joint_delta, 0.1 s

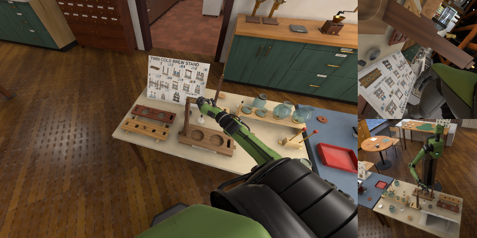R joints -11 42 96 6 -46, 553 -403 199, 87 -49 -6, 49 87 1, 40, tips 15 19 125, 23 74 125, 6 74 126, -10 40 66. Torso joints 718. Base. Head -25 52. Camera 118 -32 736, 56 -26 -79, -42 -91 0

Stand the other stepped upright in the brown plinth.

R498508507495507499t500500500i500500500m500500500r500500500 T472 B500500500
